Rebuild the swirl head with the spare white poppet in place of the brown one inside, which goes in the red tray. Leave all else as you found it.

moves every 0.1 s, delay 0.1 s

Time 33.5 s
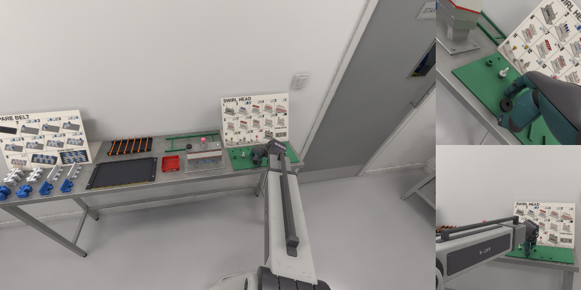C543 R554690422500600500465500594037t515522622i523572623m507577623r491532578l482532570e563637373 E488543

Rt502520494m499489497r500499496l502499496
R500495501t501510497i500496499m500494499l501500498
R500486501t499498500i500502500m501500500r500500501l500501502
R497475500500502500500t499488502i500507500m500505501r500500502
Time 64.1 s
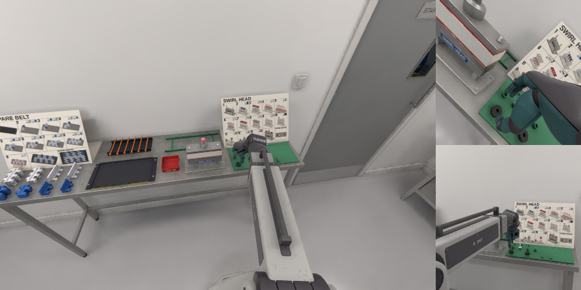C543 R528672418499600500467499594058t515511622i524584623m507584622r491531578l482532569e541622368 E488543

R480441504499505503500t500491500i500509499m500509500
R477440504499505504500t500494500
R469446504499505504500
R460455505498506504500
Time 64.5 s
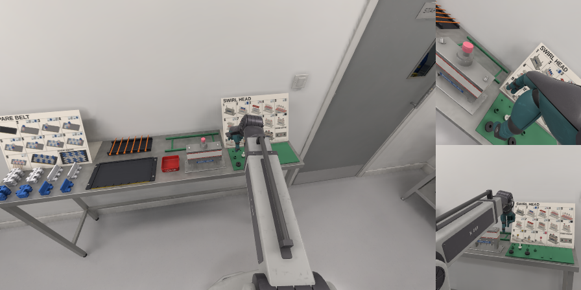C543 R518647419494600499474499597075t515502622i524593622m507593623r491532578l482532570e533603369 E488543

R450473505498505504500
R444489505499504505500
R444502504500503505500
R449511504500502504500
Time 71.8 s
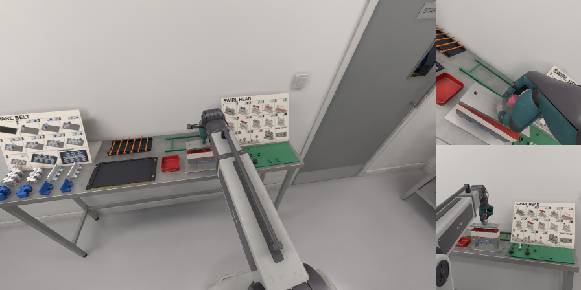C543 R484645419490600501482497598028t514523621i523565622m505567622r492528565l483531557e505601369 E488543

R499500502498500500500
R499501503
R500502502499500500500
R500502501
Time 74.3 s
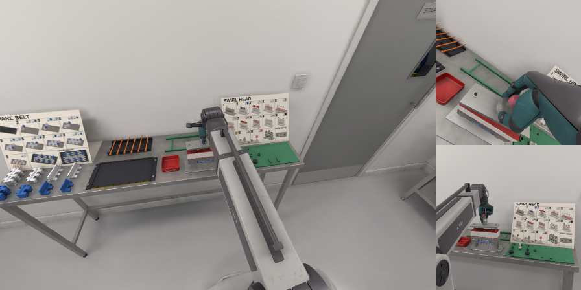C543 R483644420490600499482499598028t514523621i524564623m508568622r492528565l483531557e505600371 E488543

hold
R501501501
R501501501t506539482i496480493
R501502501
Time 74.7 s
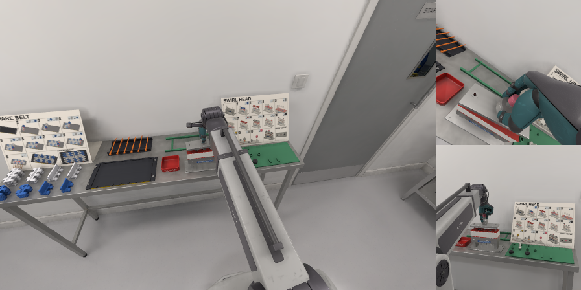C543 R483645420490600499482499598028t516523621i524564623m508568622r492528565l483531557e505601371 E488543

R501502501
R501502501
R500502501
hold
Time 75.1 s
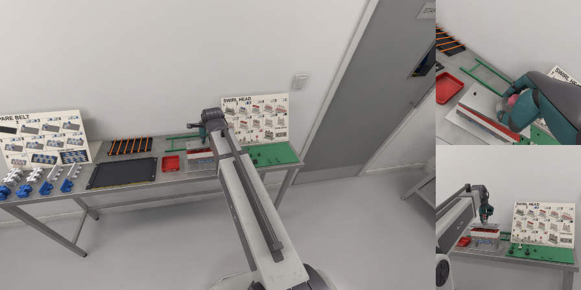C543 R483646420490600499482499598028t517523621i524565623m508567622r492528565l483531557e505602371 E488543

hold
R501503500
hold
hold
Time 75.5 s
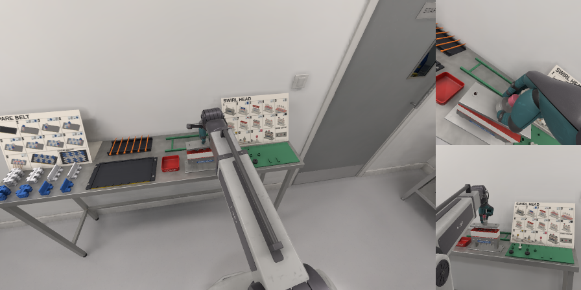C543 R483647420490600499482499598028t517523621i524565623m508567622r492528565l483531557e505602371 E488543

R501501501
R501503501
R501504500
R501504500
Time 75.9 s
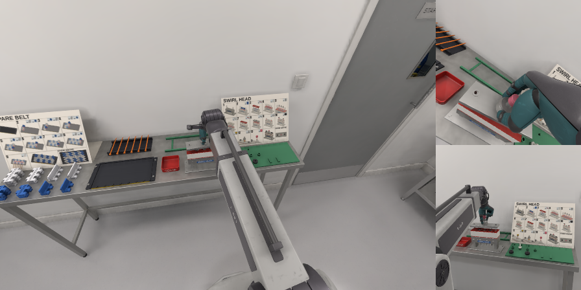C543 R483648420490600499482499598028t517523621i524565623m508567622r492528565l483531557e505603371 E488543

R500503500
R500504501t503539482i497479493
R500505501
R501505500
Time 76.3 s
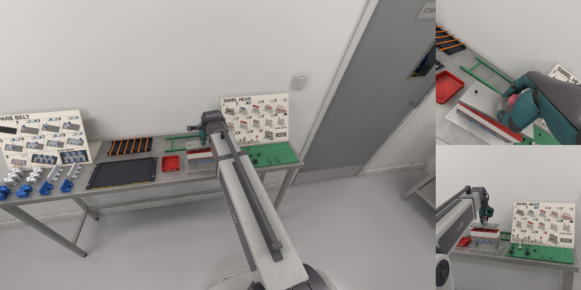C543 R483648420490600499482499598028t517523621i524564623m508567622r492528565l483531557e505604371 E488543

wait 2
R500503500
R500501500
R500500500
R501499500
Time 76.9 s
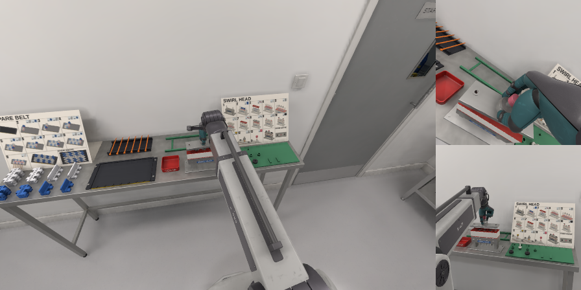C544 R483648420490600499482499598028t517523621i525564623m508567622r492528565l483531557e505604371 E488543

R501498500
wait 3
R500500500t502530488i496484495m498484493
Rt500511498i499495499m499494499r500500499
R501500499t500499500i501500500m501500500r500500499
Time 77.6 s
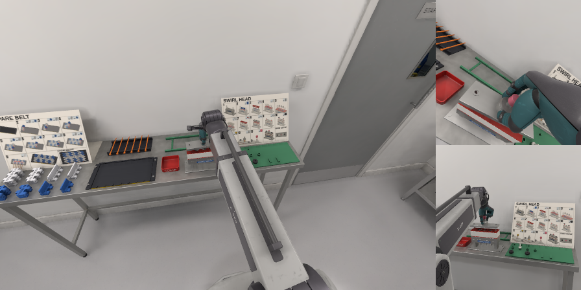C544 R483648420490600499482499598029t516522622i524565623m506568622r492528565l483531557e505604371 E488543

Ri501501500m501501500r499500500
Rr499500500
Rt500500499i499500500m500500499r500500499
Rt500497500i500502500m500502500r501500500
Rt500494500i499508500m500507500r500500503l500500503
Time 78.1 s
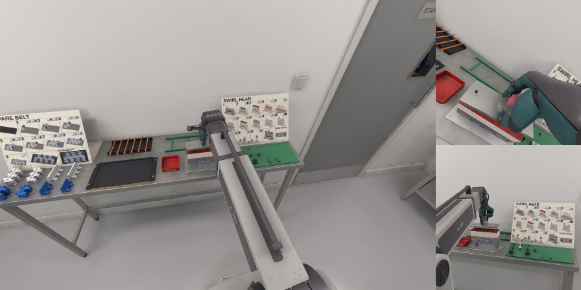C543 R483648420490600499482499598035t516519621i525568623m507571622r492528565l483531557e505603370 E488543

Rt499495500i499512499m499510500r500501506l500500505
Rt499498500i499508500m499507500l499501509
Rt499501500m499501500l500501506
Rr499501503
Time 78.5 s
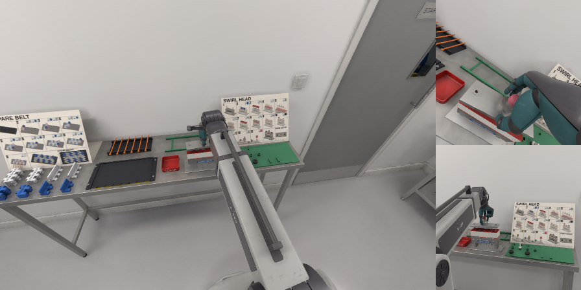C543 R483648420490600499482499598047t515516622i524578623m506579622r492529571l482531564e505604370 E488543

Rr499501503l500501502
Rr499501503l500501502
R501500500r500501503l500501502
Rr500501503l500501502
hold
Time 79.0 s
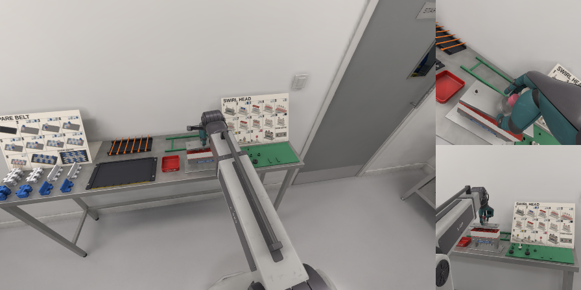C543 R483648420490600499482499598046t515517621i524578623m506578622r491531577l482533567e505603370 E488543

Rr500500502l500500504
Rr500500501
Rl500500501
Rl500500501
Rt500498500i500503500m500503500
R501501501500499501500t500494500i500506500m500506500
R502502502499498501500t500491500i500509500m500509500
R502503502499497502500t500490501i500509500m500510501
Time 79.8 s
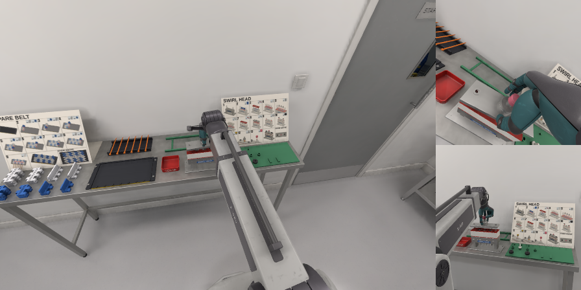C543 R484648420490599499481499598054t515513622i524582623m506582622r491531578l481532571e506604371 E488543

R503503502499496502500m500507500
R503503502499496502500m500503500
R503502502499497502500t500499500
R501503501
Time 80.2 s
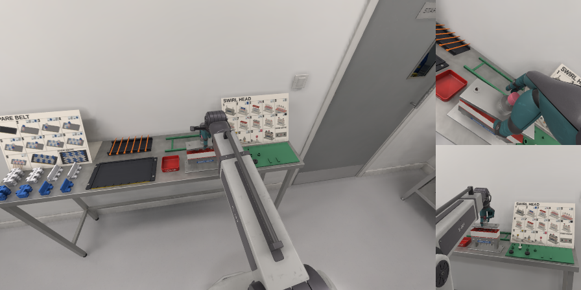C543 R484650420487599497476500597069t515505622i524590623m506590623r491531578l481532571e509605372 E488543

R501504501500499501500
R500505501
R501505501
R500505500
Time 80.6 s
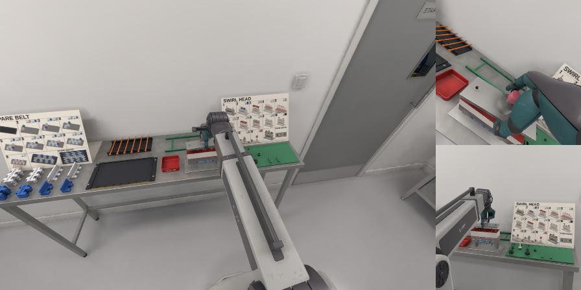C543 R484651420486599496475500597070t515505622i524590623m506590623r491531578l481532571e509606373 E488543

R501505501
R501504501
R501503501
hold
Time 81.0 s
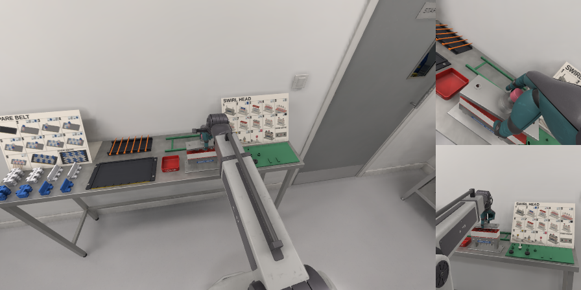C543 R484653420486599496475500597070t515505622i524590623m506590623r491531578l481532571e509608372 E488543

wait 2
Rt500503500i500498500m500497500
Rt500507500l501500500
R500500500t501523497i499490501m500489499r500499497l501499498
Rt500501500i500497500m500498500r500500499l501500500
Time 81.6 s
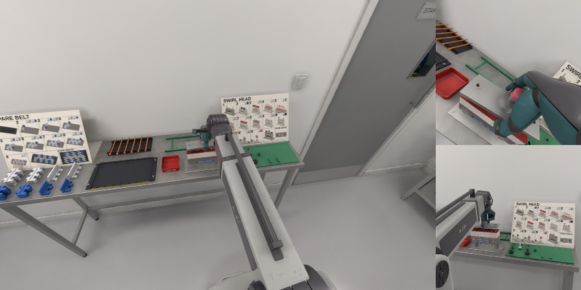C543 R484653420486599496475500597062t515510622i524587623m506587623r491531578l482532570e509608372 E488543

Rt500494500i500496500m500497500l500500501
Rt500503500i500499500m500495500
Rt502527494i499489500m500484497r500499497l501500498
Rt504545485i498479498m499476493r500499496l502499496
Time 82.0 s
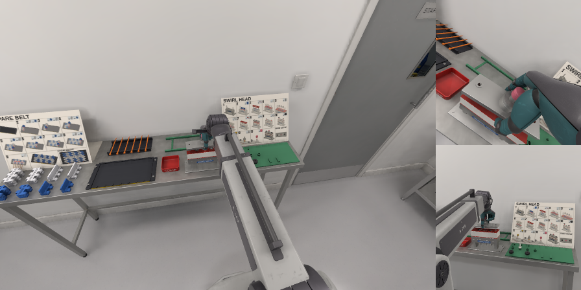C543 R484653420486599496475500597054t515513622i524583623m506581623r491531578l482532570e509608372 E488543

Rt504545482i498477497m499474491r500499496
Rt505545481i498475496m499472491r500499496l502499496
Rm499472491r500499496l501500496
Rt505545480r500499496l501499496
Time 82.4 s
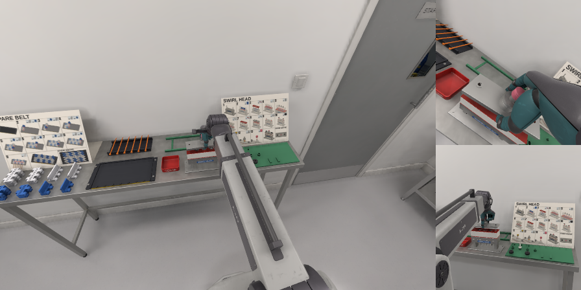C543 R484653420486599496475500597049t515516622i523580623m506580622r492530573l483531565e509608372 E488543

Rt505546480r500499496l501500496
R501500501r500499496l501500496
Rr500499496
R501499501r500499496l500500498
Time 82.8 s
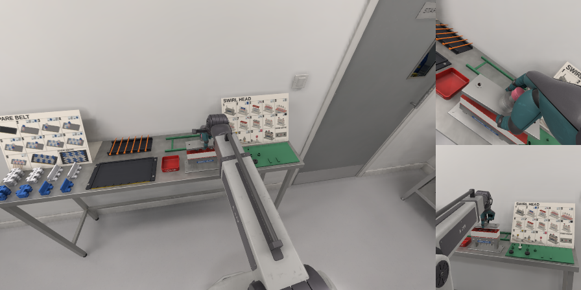C543 R484653420486599496475500597049t515516622i523580623m506580623r492528567l483530558e509608372 E488543

hold
Rr500500497l500501499
R501498501
R501497501
R501496501r500501498
R501495501
R501494501
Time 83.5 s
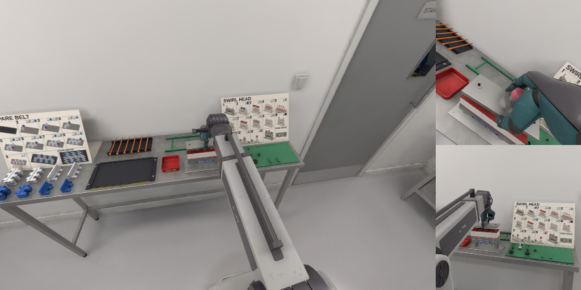C544 R484653420486599496475500597050t515515622i523580623m506580623r492529564l483531557e509607372 E488543

R501494500
hold
hold
hold
R501495500
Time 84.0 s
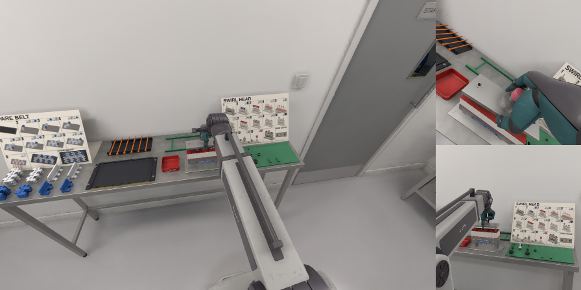C544 R484652420486599496475500597050t515515622i523580623m506580623r492529564l483531557e509607372 E488543

R501494500
R501493500
R501492500
R501488501
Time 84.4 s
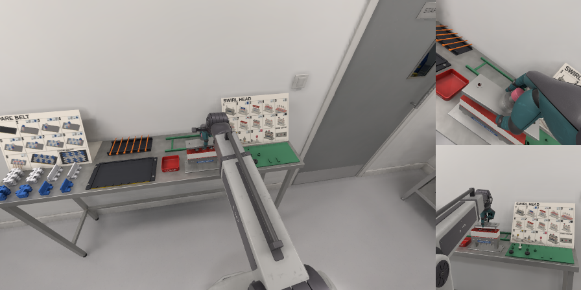C544 R484651420486599496475500597050t515515622i523580623m506580623r492529564l483531557e509606372 E488543

R501487501
R501489500
R501491500
R501491500
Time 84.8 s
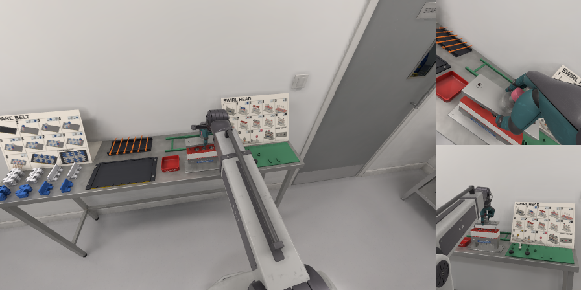C544 R484648420486599496475500597050t515515622i523580623m506580623r492529564l483531557e509603372 E488543

R501491500
hold
hold
hold
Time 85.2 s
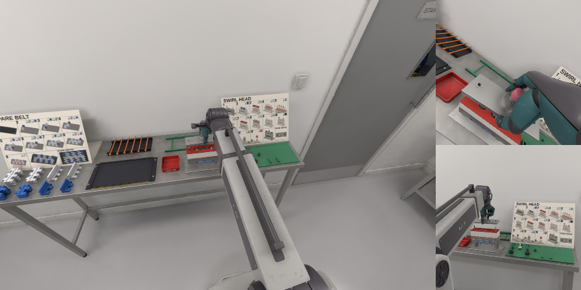C544 R484646420486599496475500597050t515515622i523580623m506580623r492529564l483531557e509602372 E488543

R495497508500506500500
R489498517500513500500
R482498525500519500500
R478499529500522500500
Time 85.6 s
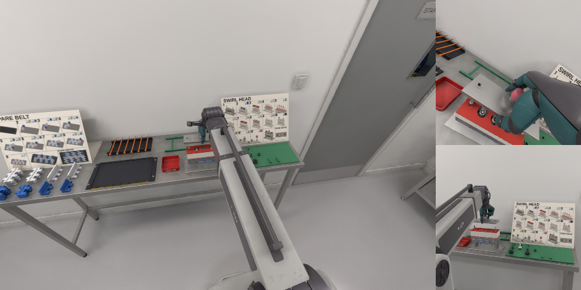C544 R480647426486599498490501600050t515515622i523580623m506579623r492529564l483531557e502602376 E488543

R476499531500523500500
R476499531500524500500t504547479r499500498
R476498531500524500500
R476498531500524500500
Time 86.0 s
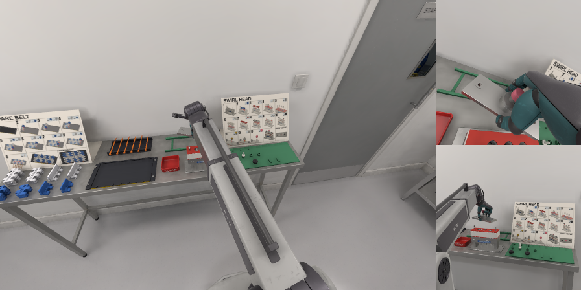C544 R469648439486599502524501597049t514515622i523580623m506580623r492529564l483531557e484603387 E488543

R476500531500524500500
R476504531500524500500
R477513530500523500500
R479522528500520500500
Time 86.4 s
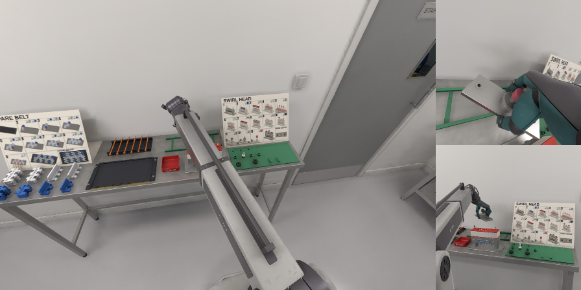C544 R459652452488599506556502583049t513515622i523580623m506580623r492529564l483531556e465605402 E488543

R484531522500515500500
R489537516500510500500
R493540511500507500500
R494539509501505500500
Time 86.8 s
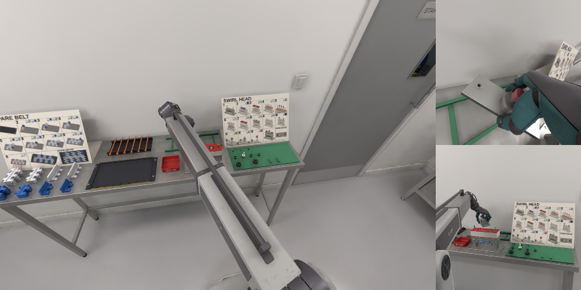C544 R453668459489599507569502572049t513515622i523580623m506580623r492529564l483531556e455619411 E488543

R496533506
R497527503500501500500t507546479
R499522501
R501520500
